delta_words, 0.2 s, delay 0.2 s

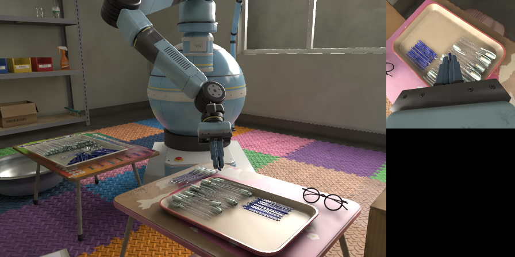R 67 309 849, 7 73 -67, -99 0 -11, 5. Camera 723, 0 24 97, 100 1 0

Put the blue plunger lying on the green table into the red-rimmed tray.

R right 10 down 27 near 69 tipaway 6 ccw 2 tipleft 1 close 5
